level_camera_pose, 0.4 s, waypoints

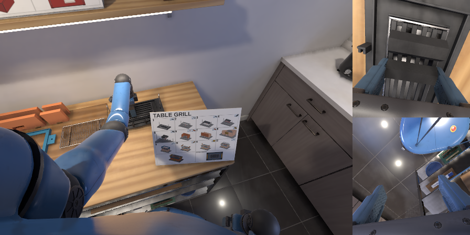R 241 749 16, 0 100 0, -97 0 23, 94. L -267 748 607, 0 100 0, -30 0 95, 80. Base. Camera 1679, 0 81 59, 100 0 0
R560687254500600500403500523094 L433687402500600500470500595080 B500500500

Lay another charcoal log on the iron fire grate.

L433687402500600500470500595092
